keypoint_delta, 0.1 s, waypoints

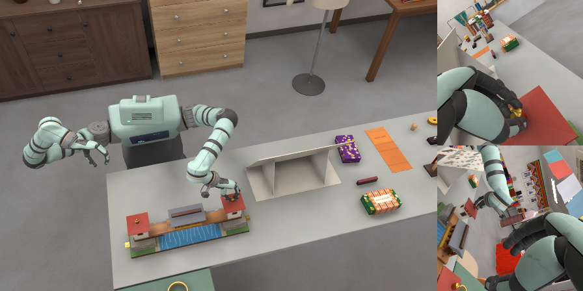R -426 1072 792, 36 85 -39, 92 -38 3, 38, tips 13 14 105, 18 64 105, 4 65 105. L 57 1257 752, 21 95 -24, -95 14 -29, 8, tips 14 -30 103, 19 -52 105, 3 -49 104. Base. Camera 1445, 0 78 63, 100 0 0

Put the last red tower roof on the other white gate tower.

R499500499505499502497502502t500499499i500500500m500500501 L508501495496503509481506504t501486495i499509497m500507497 B500499500
